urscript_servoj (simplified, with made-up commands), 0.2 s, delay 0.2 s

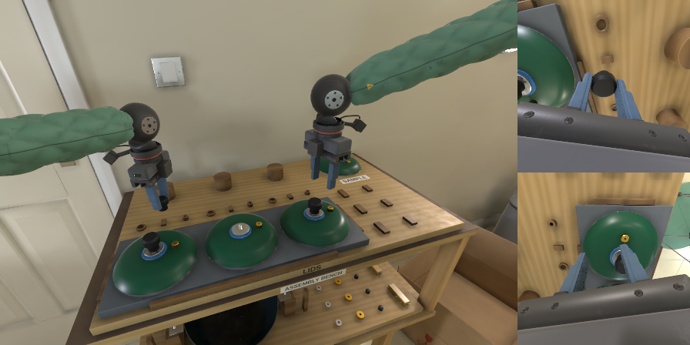R joints 134 36 -126 119 -62 68 143, 650 -110 143, 0 0 -100, -97 -23 0, 48. L joints 115 53 -112 107 103 -84 -63, 756 304 106, 1 0 -100, 92 -40 1, 34. Torso joints 473. Base. Camera 182 187 455, 85 -23 -47, -28 -96 -4
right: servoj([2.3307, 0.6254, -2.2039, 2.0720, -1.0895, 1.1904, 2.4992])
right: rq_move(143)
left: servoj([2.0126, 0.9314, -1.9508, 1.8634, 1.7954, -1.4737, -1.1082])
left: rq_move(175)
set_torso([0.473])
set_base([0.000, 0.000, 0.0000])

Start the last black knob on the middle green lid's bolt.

right: servoj([2.3295, 0.6241, -2.2045, 2.0717, -1.0906, 1.1894, 2.5000])
left: servoj([2.0766, 0.8865, -1.9625, 1.9779, 1.8502, -1.4579, -0.5278])
left: rq_move(198)
set_base([0.000, 0.000, 0.0004])
